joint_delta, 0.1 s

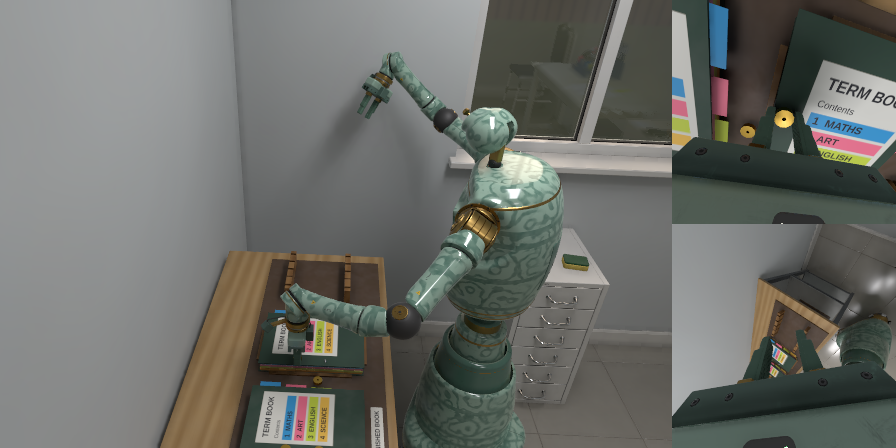R joints 104 41 -46 60 141 -134 -73, 594 -313 502, 31 48 -82, -45 -69 -57, 34. L joints 35 62 -32 79 98 -103 -120, 450 514 61, 0 0 -100, 41 -91 1, 25. Torso joints 336. Base. Camera -63 1501 1193, 33 -79 -52, -91 -40 3

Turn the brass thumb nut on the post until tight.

R500500500501500500500500 L492498511505493497223488 B500500500
